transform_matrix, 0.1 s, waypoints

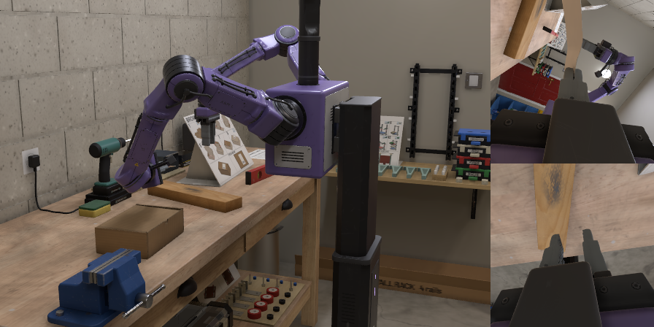R 452 -164 1092, 0 0 -100, 0 -100 0, 30. L 448 182 1077, 10 -99 -9, 25 -7 97, 0. Base. Camera -441 1795 1487, 35 -91 -22, -93 -36 0
right matrix: 1.000 -0.002 0.000 0.452 -0.002 -1.000 -0.001 -0.164 0.000 0.001 -1.000 1.092; gripper: 0.030
left matrix: 0.963 0.247 0.104 0.448 0.123 -0.065 -0.990 0.182 -0.238 0.967 -0.093 1.077; gripper: 0.000
base: 0.000 0.000 0.000

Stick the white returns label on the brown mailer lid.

right matrix: 1.000 -0.004 0.002 0.452 -0.004 -1.000 0.004 -0.164 0.002 -0.004 -1.000 1.092
left matrix: 0.964 0.247 0.103 0.448 0.123 -0.066 -0.990 0.181 -0.237 0.967 -0.094 1.077
base: 0.000 0.000 0.143
